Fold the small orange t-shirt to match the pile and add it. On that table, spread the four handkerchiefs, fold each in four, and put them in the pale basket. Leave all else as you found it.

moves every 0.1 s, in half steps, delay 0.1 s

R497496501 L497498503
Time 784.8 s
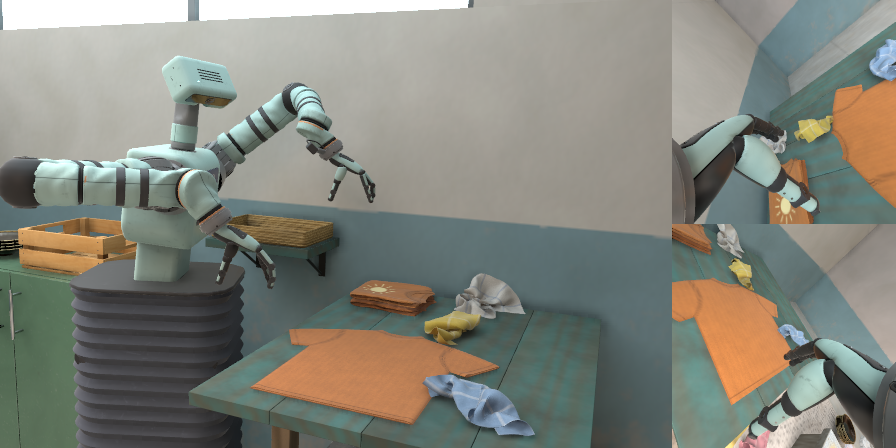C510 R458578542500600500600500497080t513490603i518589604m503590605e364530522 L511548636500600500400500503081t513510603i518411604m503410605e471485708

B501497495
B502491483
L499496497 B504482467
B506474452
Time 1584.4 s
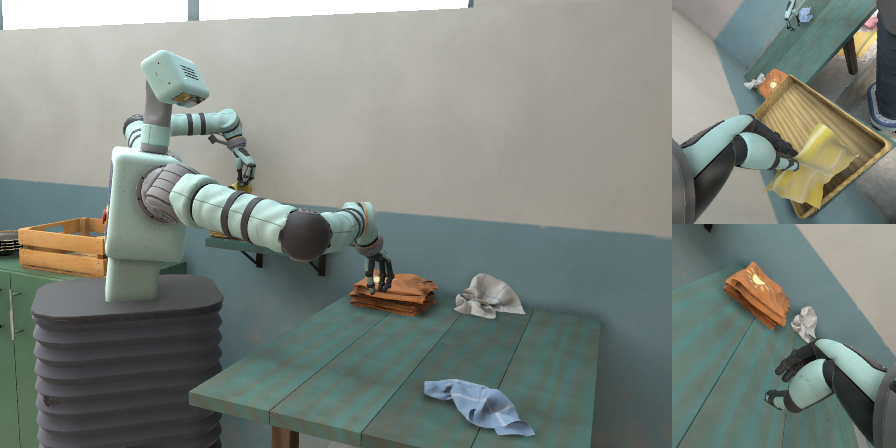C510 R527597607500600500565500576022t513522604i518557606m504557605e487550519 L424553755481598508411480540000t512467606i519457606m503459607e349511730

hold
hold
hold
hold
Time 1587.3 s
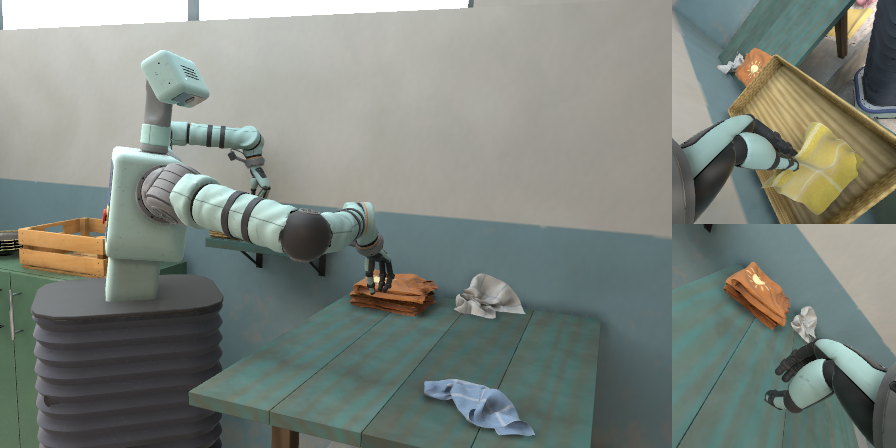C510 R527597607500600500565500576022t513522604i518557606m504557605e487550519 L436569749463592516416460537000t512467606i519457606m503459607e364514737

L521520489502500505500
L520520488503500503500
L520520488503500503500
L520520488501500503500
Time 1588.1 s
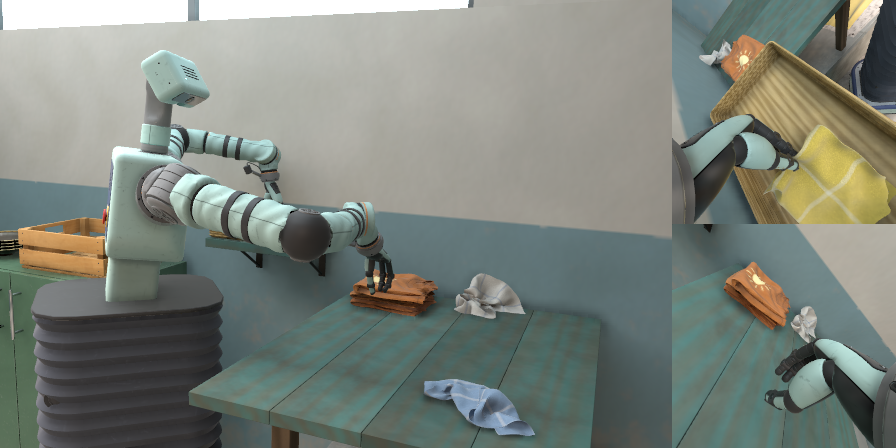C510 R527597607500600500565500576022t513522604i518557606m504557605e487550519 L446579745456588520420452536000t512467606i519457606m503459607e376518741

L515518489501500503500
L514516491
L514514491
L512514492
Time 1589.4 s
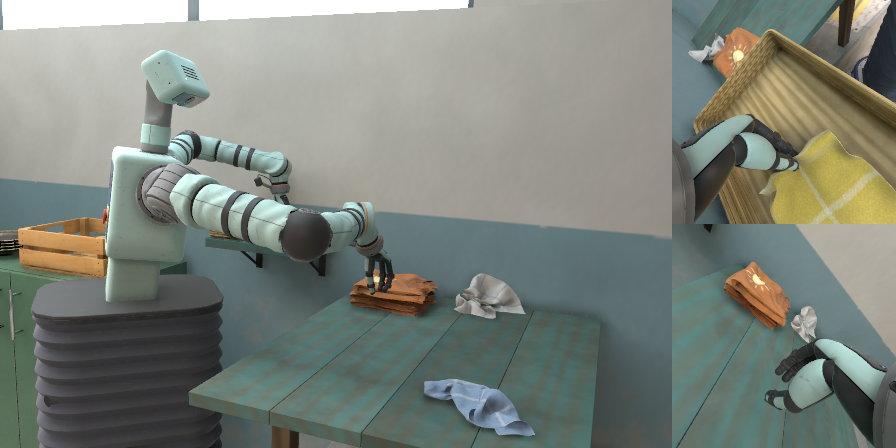C510 R527597607500600500565500576022t513522604i518557606m504557605e487550519 L453587742455587520421451535000t512467606i519457606m503458607e383522742

Lt501510499i500485501m501487500
Lt501512498i500487499m500486499
Lm500492499
Lt500504499i499498499
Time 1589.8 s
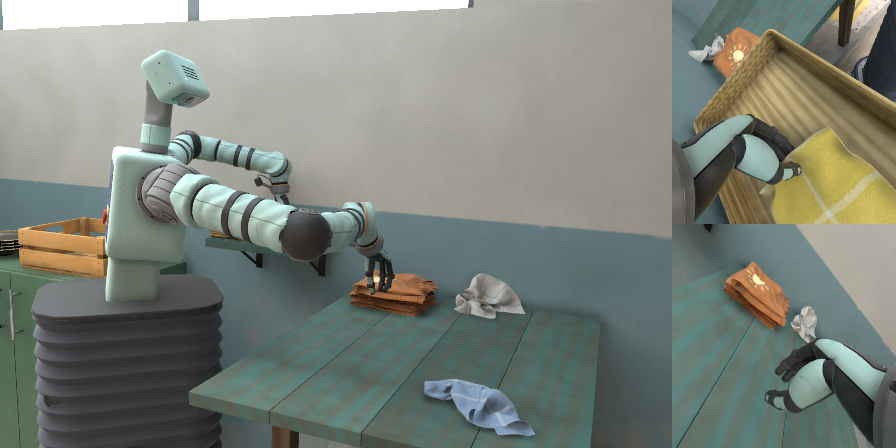C510 R527597607500600500565500576022t513522604i518557606m504557605e487550519 L453587742455587520421451535021t513477604i518444605m503444605e383522742

Lt500501500m500499500
hold
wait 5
L503496497498500495500
L509494493495500490500
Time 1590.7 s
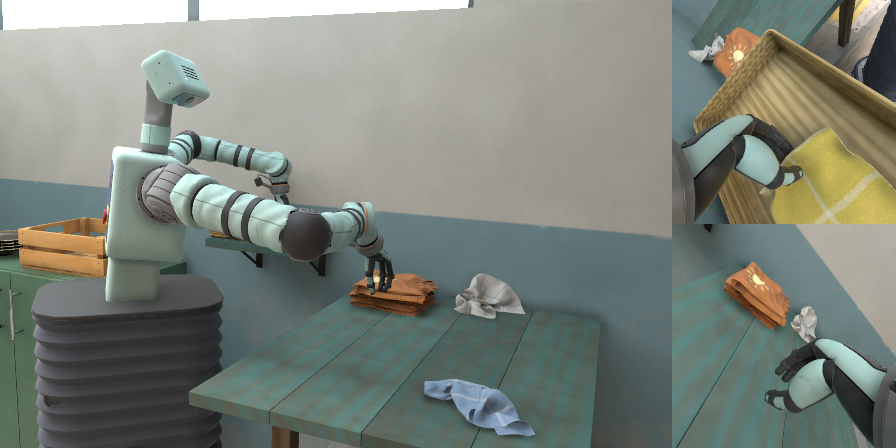C510 R527597607500600500565500576022t513522604i518557606m504557605e487550519 L453587742456588519420452536022t513478604i517443605m503443605e383522742

L512490492492500482500
L514486492490500475500
L507482494489500474500
L499478497488500476500
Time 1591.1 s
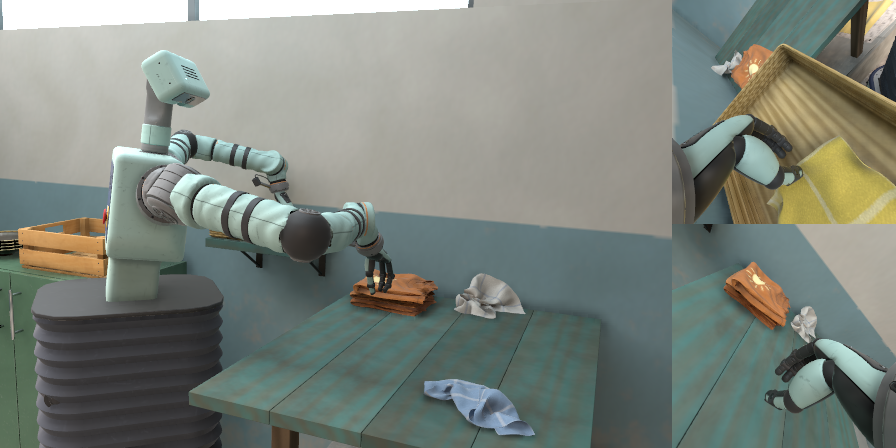C510 R527597607500600500565500576022t513522604i518557606m504557605e487550519 L456585740471595513413468539022t513478604i517444605m503443605e378521741

L496472500490500477500
L496466500490500477500
L493468502492500482500
L489470502492500486500
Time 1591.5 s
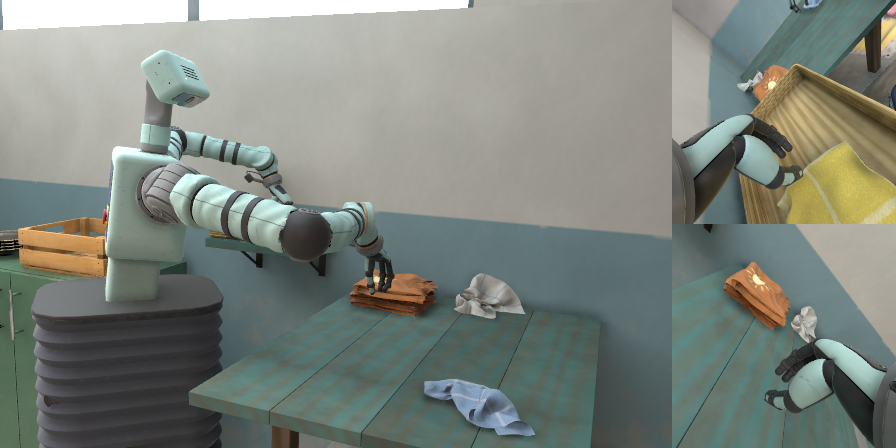C510 R527597607500600500565500576022t513522604i518557606m504557605e487550519 L456579741487599506410486540022t513478604i517444605m503443605e371518740

L481470505494500489500
L472470513495500490500
L461470517495500490500
L457470517495500490500
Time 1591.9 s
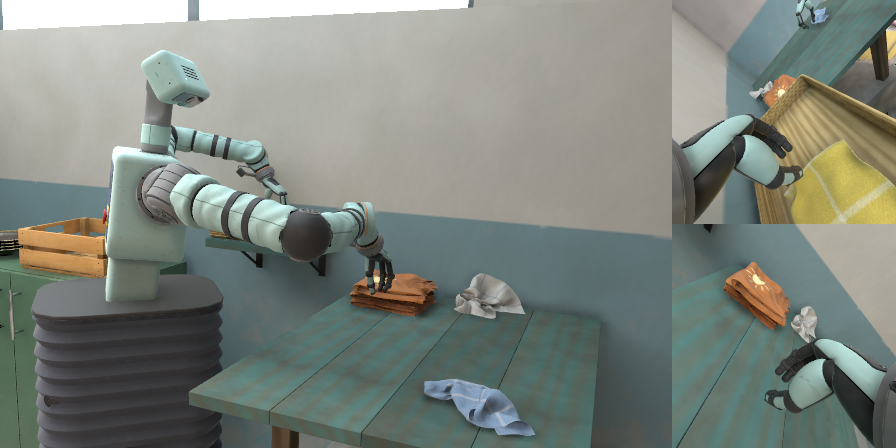C510 R527597607500600500565500576022t513522604i518557606m504557605e487550519 L451573743496600502409496541022t513478604i517444605m503443605e362515737

L462476515497500492500
L472484513497500497500
L484490507
L496494500500500500500
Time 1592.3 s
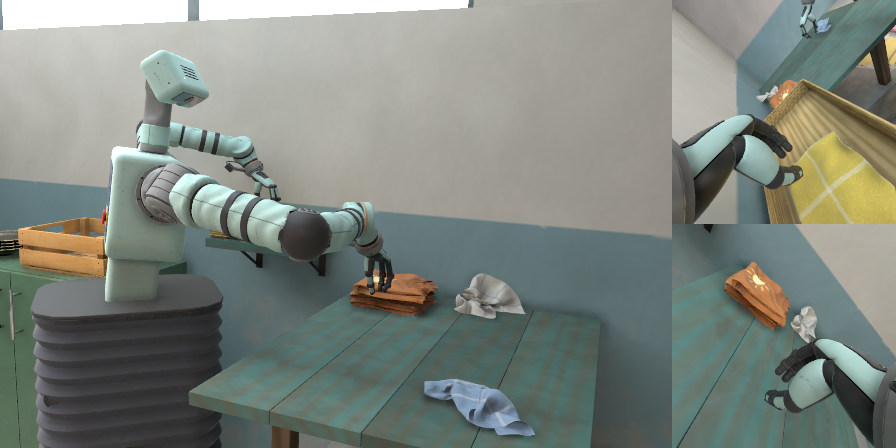C510 R527597607500600500565500576022t513522604i518557606m504557605e487550519 L444569746500600500409500541022t513478604i517444605m503443605e357512734

hold
hold
L497506501500496500500t500503500i500497500m500497500
L498516506500492500500t500509500i500491500m500491500
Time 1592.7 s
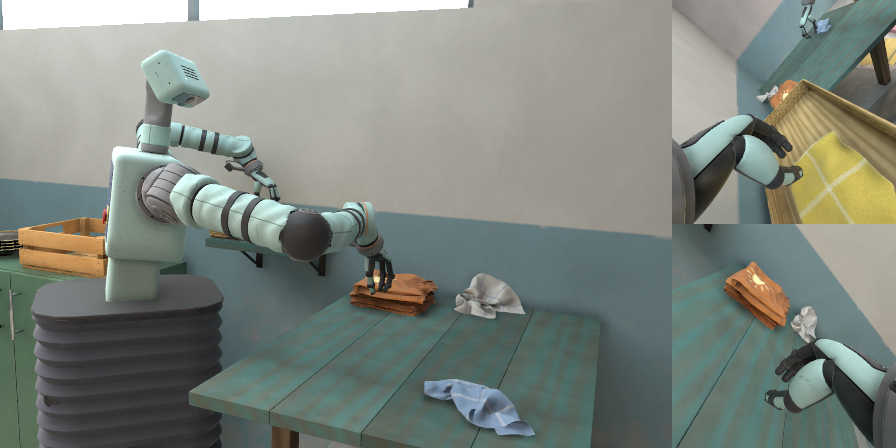C510 R527597607500600500565500576022t513522604i518557606m504557605e487550519 L445570747500600500408500539023t513478604i517443605m503443605e357512734

L501524509500488500500t500514500i500486500m500486500
L502530511500484500500t500513500i500488500m500488500
L500530511500482500500t500508500
L499528508501482498500
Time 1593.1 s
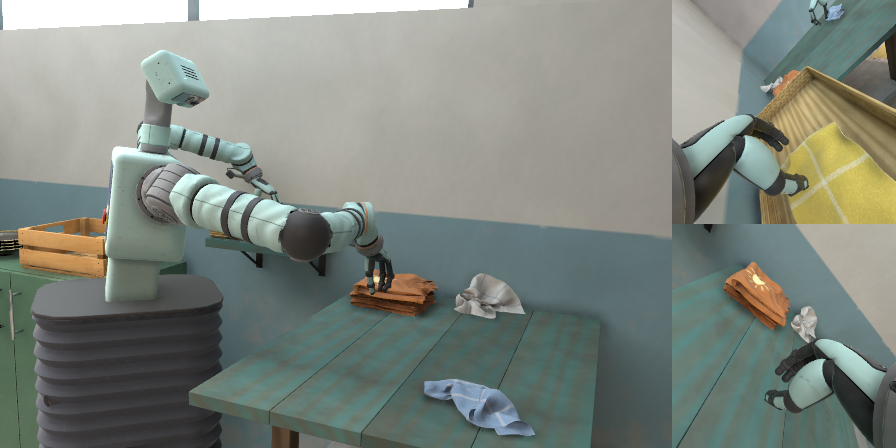C510 R527597607500600500565500576022t513522604i518557606m504557605e487550519 L445577749500600499404500529051t513492604i517429605m503429605e358513735

L499526504503486499500
L498522499502490501500
L498520499
L498520499
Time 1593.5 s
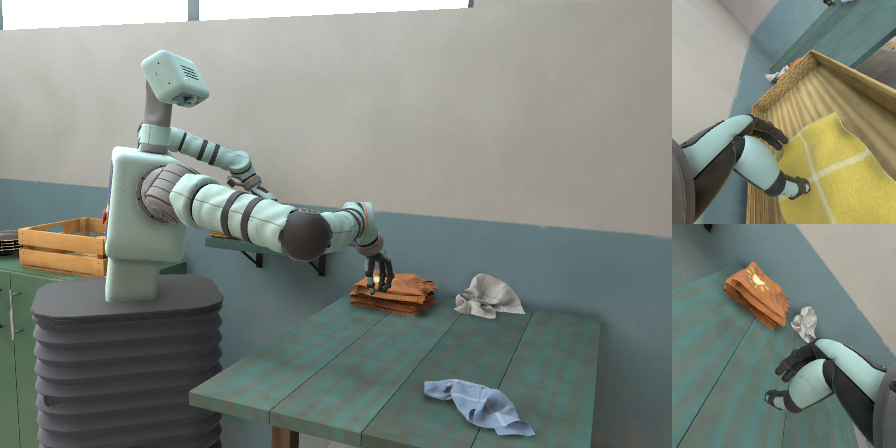C510 R527597607500600500565500576022t513522604i518557606m504557605e487550519 L445583750500600500402500521053t513493604i517428605m503428605e358513735

L499520497
L499518497
L498516499
L498512499
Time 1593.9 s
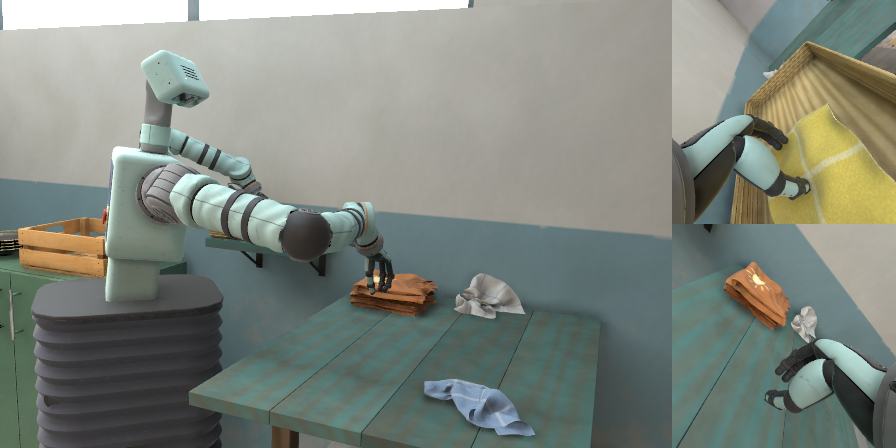C510 R527597607500600500565500576022t513522604i518557606m504557605e487550519 L445588750500600500402500521053t513493604i517428605m503428605e360515736

L499508497
L499504497
L499502497
Li501500500
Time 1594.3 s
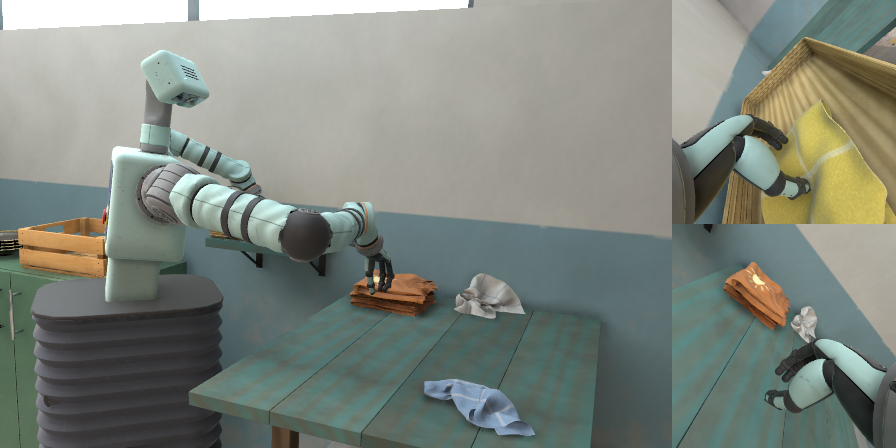C510 R527597607500600500565500576022t513522604i518557606m504557605e487550519 L445589750500600500402500521053t513493604i517428605m503428605e360515736

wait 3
L496498499
L491498501
L487498501
L484498502
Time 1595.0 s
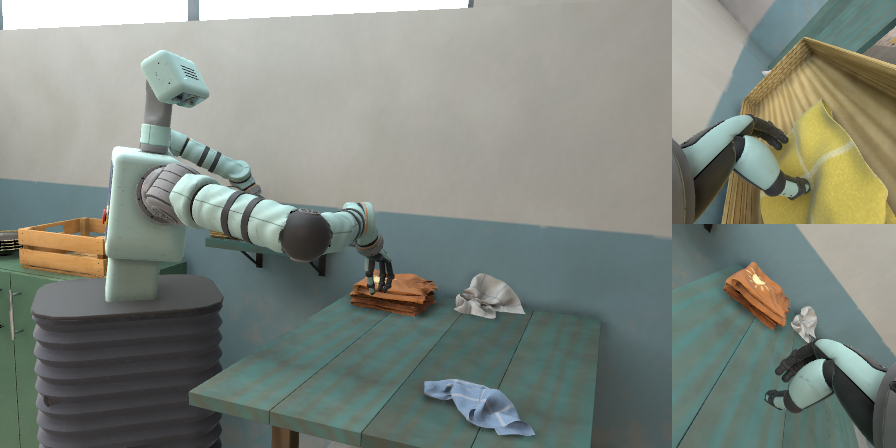C510 R527597607500600500565500576022t513522604i518557606m504557605e487550519 L444589750500600500402500521053t513493604i518428605m503428605e359515736

L484498502m501500501
L484498502t500500501
L483498504
L483498504m500501500
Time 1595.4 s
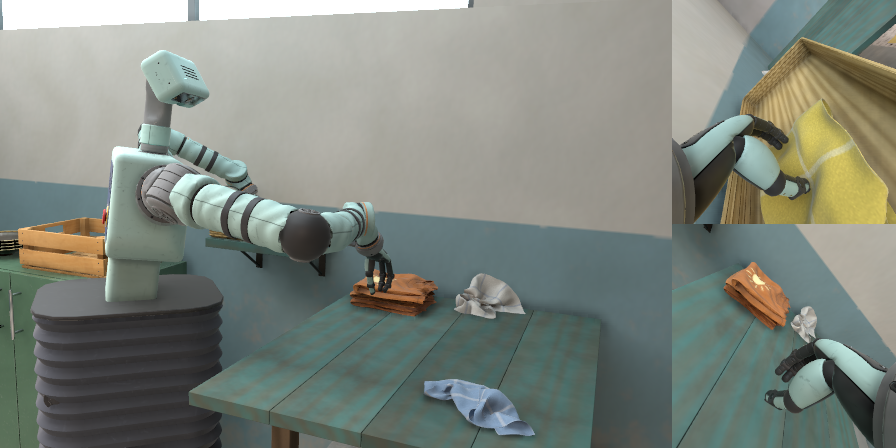C510 R527597607500600500565500576022t513522604i518557606m504557605e487550519 L441589751500600500402500521053t513493605i518428605m504427606e357513735

L484500502t500501500
L489500500t500500499i499503500
Lt500495499i499506500m499502499
Lt500493499i500507500m499504499
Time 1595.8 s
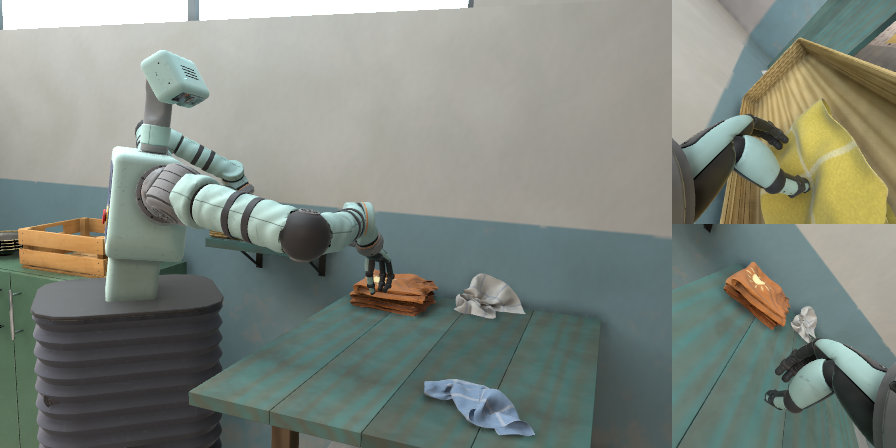C510 R527597607500600500565500576022t513522604i518557606m504557605e487550519 L439589752500600500402500521051t513492605i518429605m504428606e356513734

Lt500495500m500504500
Li500503500m500504500
Lm500503500
Li500502500m500503500
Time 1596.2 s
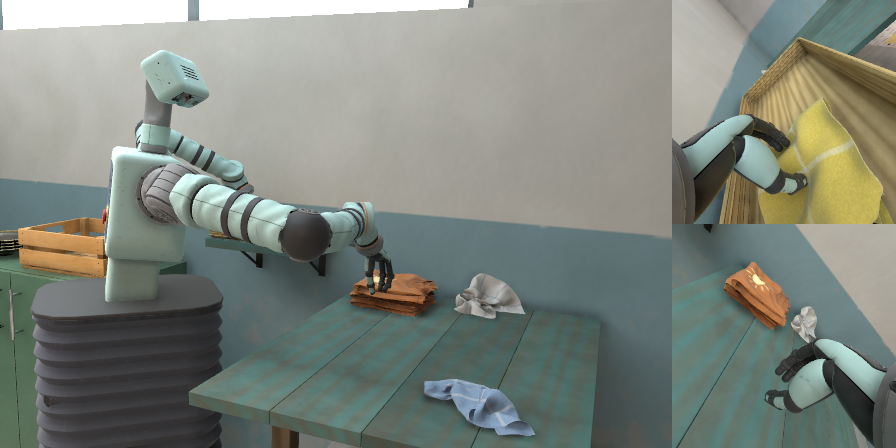C510 R527597607500600500565500576022t513522604i518557606m504557605e487550519 L439589752500600500402500521041t513488605i518435605m503433605e356513734

Lt500499500
L498492499
L498486499
L501478498m500501500
L501470498i500501500m500501500
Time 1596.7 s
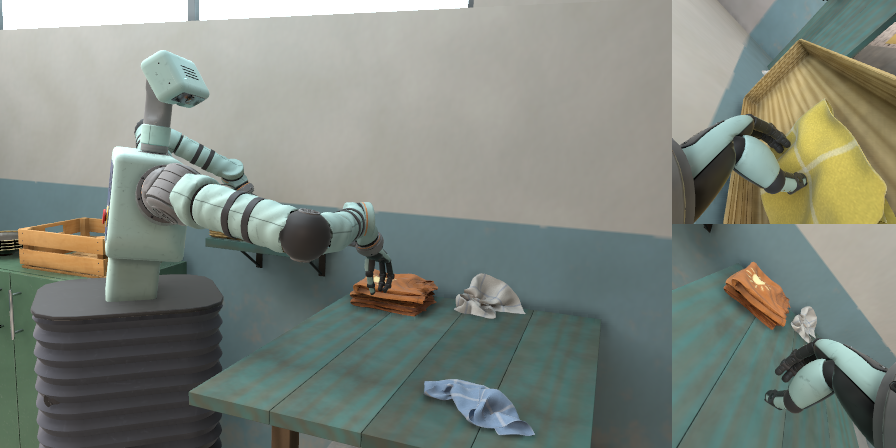C510 R527597607500600500565500576022t513522604i518557606m504557605e487550519 L439587752500600500402500521039t513487604i518436605m503434605e356512734

L501464496t500502500i500496500m500498500
L502460494t500507500i500491500m500493500
L505456491i500492500
L510454487
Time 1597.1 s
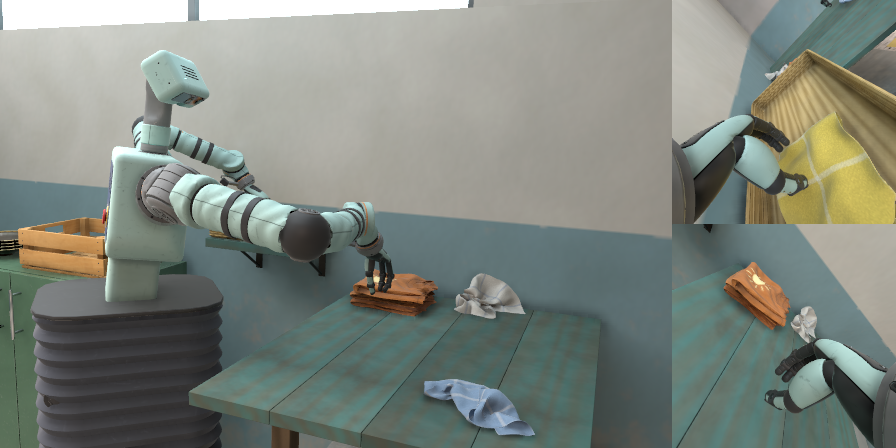C510 R527597607500600500565500576022t513522604i518557606m504557605e487550519 L440579751500600500402500521050t513492605i518429605m503429605e354510733

L514450480
L517450479
L516456481
L512466485
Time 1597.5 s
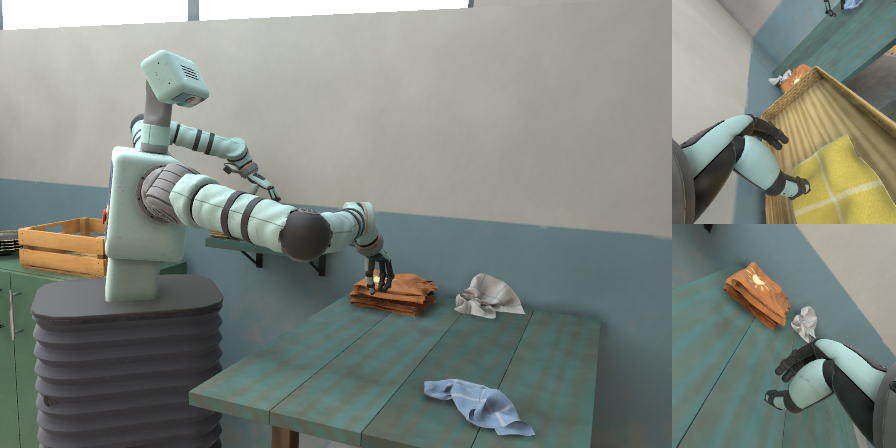C510 R527597607500600500565500576022t513522604i518557606m504557605e487550519 L444569747500600500402500521053t513494604i518428605m503428605e354509732

L505480491
hold
hold
hold
L513490490500496500500t500494500i500505500m500505500
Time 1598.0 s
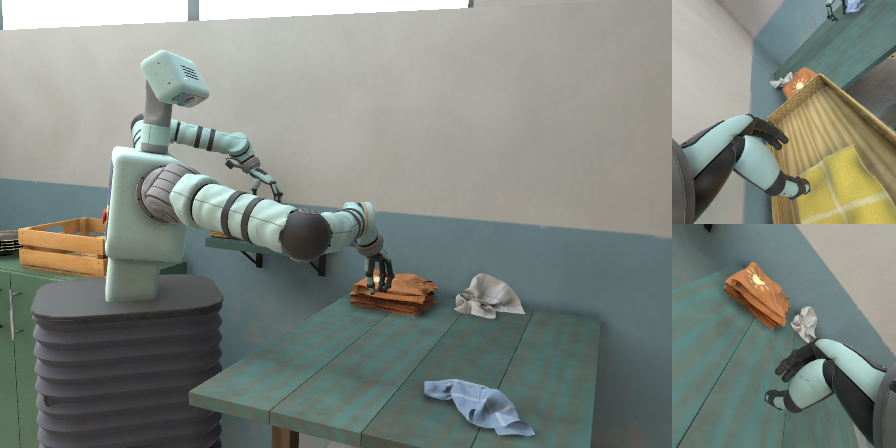C510 R527597607500600500565500576022t513522604i518557606m504557605e487550519 L444567746500600500402500521053t513494604i518428605m503428605e354509732

L527484480500494500500
L542478469500490500500i500505500m500505500
L555472459501486498500i500502500m500501500
L558472456501486498500t500494500i500504500m500502500
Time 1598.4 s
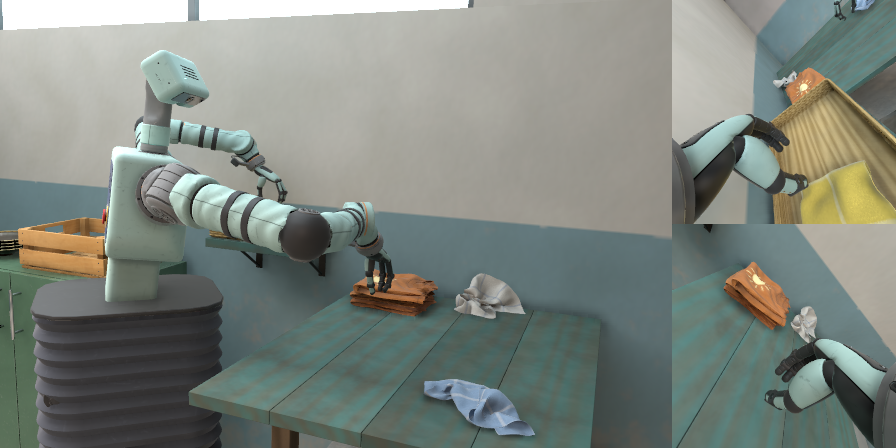C510 R527597607500600500565500576022t513522604i518557606m504557605e487550519 L452564741499600500401499515043t513488605i518433605m503433605e359512735

L558474452500486500500t500499500i500501500m500501500
L556478449500484500500t500496500i500504500m500502500
L556482449499484497500t500501500i500499500m500501500e558516516
L558488445499484497500i500499500
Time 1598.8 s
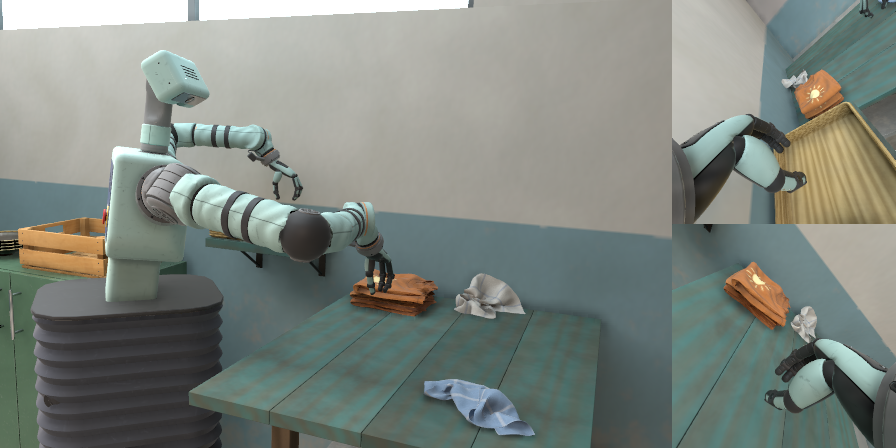C510 R527597607500600500565500576022t513522604i518557606m504557605e487550519 L465559731499600500400499503037t513485605i518436605m503434605e371516739

L557494443500482500500t500502500
L557498443500480500500
L556496438501478498500
L555496436501478498500
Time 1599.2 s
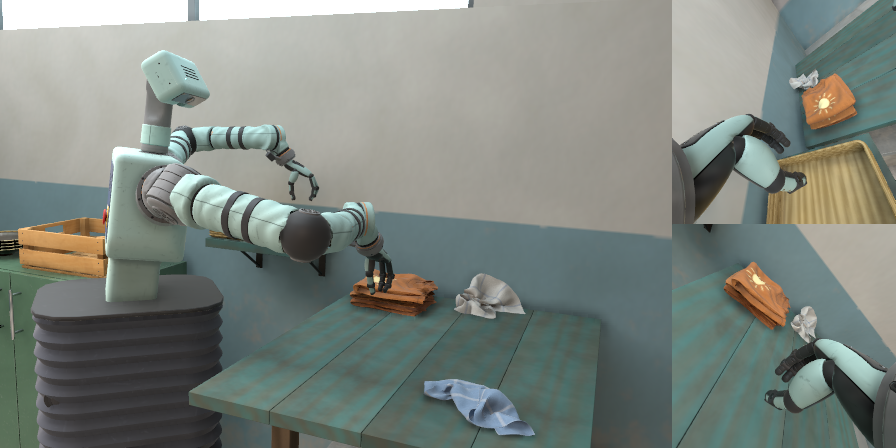C510 R527597607500600500565500576022t513522604i518557606m504557605e487550519 L479558719499600500401499489040t513487605i518435605m503435605e388519741

L552498432501478498500
L552500428498478499500
L552500426498478499500
L553500424501478498500
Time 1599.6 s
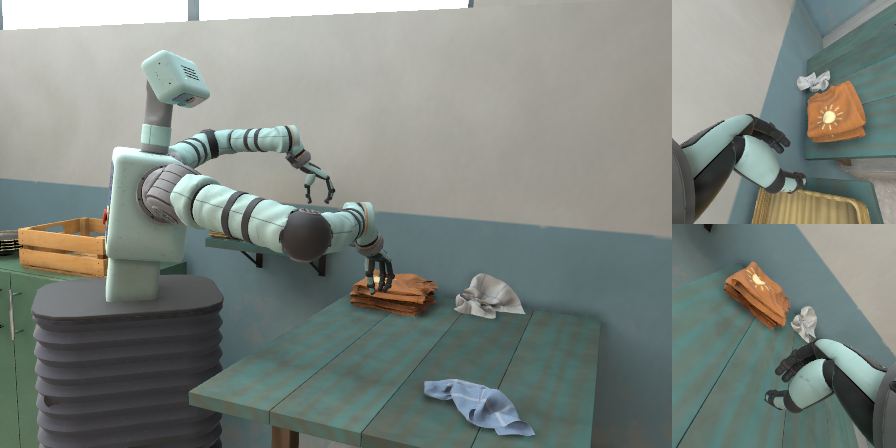C510 R527597607500600500565500576022t513522604i518557606m504557605e487550519 L491559704499600499404499472040t513487605i518435605m503435605e408520736

L551500425501478498500
L540500436500482500500
L526500454500488500500
L511498477501494498500
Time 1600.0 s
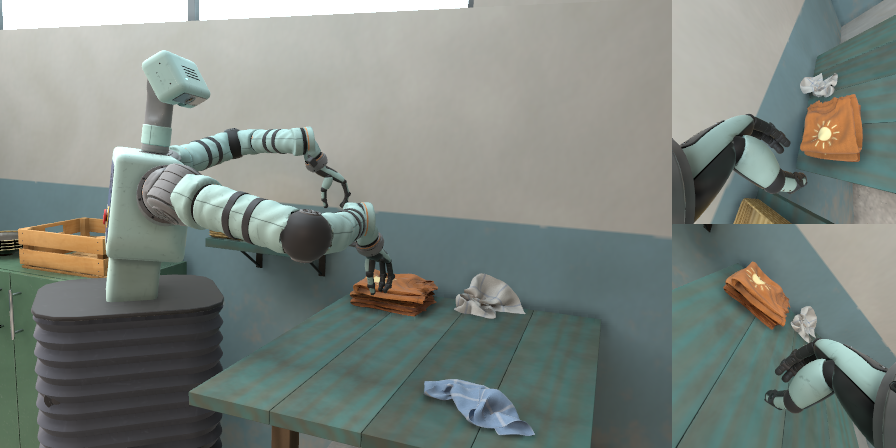C510 R527597606500600500565500576022t513522604i518557606m504557605e487550519 L502559689499600500409499458040t513487605i518435605m503435605e425518727

hold
hold
L496498500
hold
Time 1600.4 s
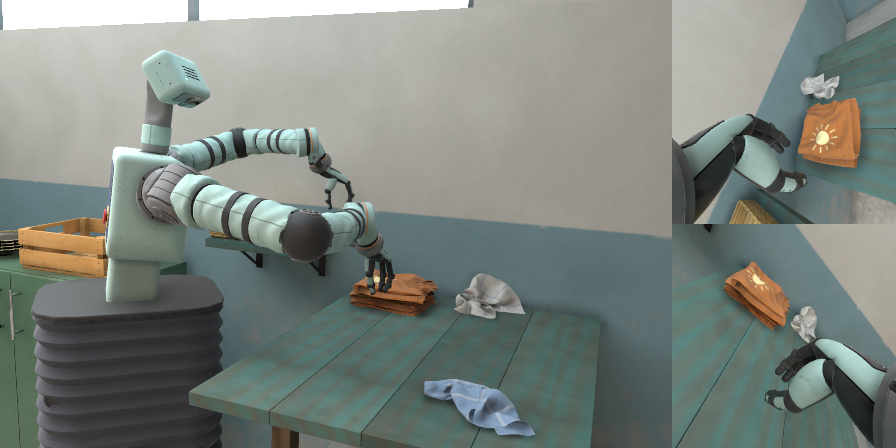C510 R527597607500600500565500576022t513522604i518557606m504557605e487550519 L503559687500600500410500456040t513487605i518435605m503435605e426518727

B501501494
B504503484
B507506472
B509508462
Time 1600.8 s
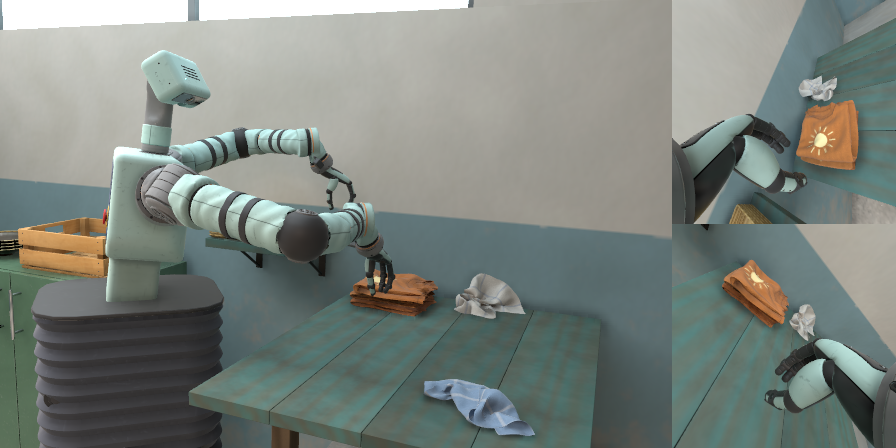C510 R528597603500600500568499573022t513522604i518557606m504557605e484550516 L506559684500600501409500460040t513487605i518435605m503435605e433518727

B511510452
B514511443
B516512436
B517514430
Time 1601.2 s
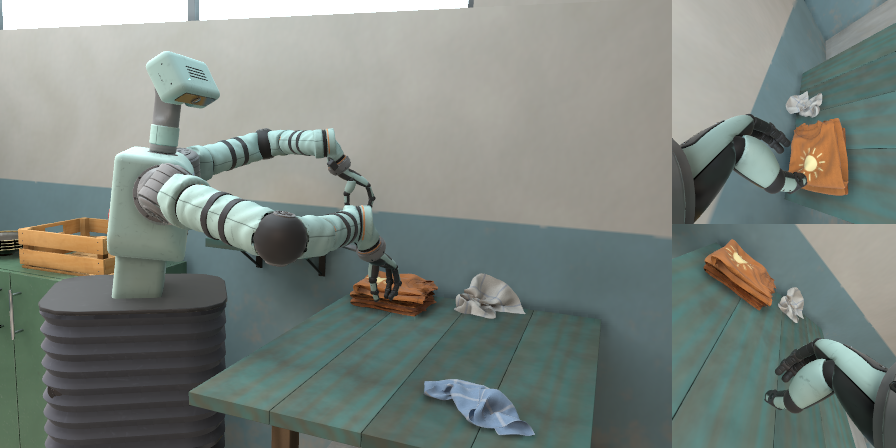C510 R529597587500600500579500562022t513522604i518557606m504557605e471550507 L521559670500600500403500475040t513487605i518435605m503435605e457518724

B517514427
L497496501 B518514424
B519515424
B518515426
